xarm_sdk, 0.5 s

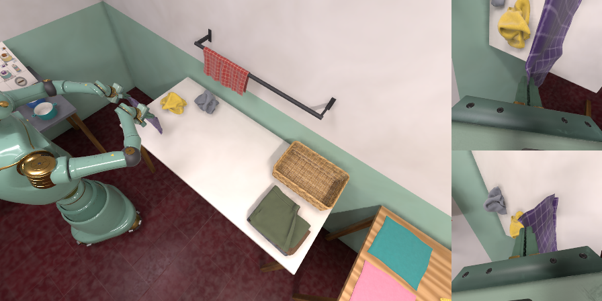R 614 -126 214, 66 0 -75, -75 0 -66, 2. L 624 125 195, 64 0 -76, -76 0 -64, 2. Base. Camera 197 -981 1288, 42 29 -86, 64 -77 6
right.set_servo_cartesian([613.7, -125.7, 214.0, -138.9, 0.1, -89.9])
right.set_gripper_position(16)
left.set_servo_cartesian([624.4, 125.0, 195.2, -139.8, 0.3, -89.9])
left.set_gripper_position(16)
base.move(0.0, 0.0, 0.0)

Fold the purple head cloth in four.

right.set_servo_cartesian([622.6, -125.3, 217.6, -139.7, -0.1, -89.9])
right.set_gripper_position(3)
left.set_servo_cartesian([632.5, 125.6, 197.2, -140.2, 0.5, -89.5])
left.set_gripper_position(0)
